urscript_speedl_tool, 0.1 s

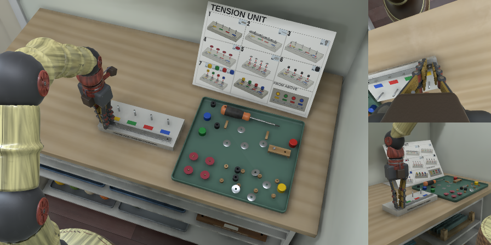R -291 1098 767, 0 100 -1, -85 0 53, 15. Camera 1153, -2 83 56, 100 3 0

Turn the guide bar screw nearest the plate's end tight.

speedl(in_tool([0.000, 0.013, -0.001, -0.01, 0.01, 1.86]), a=5)
rq_move(244)
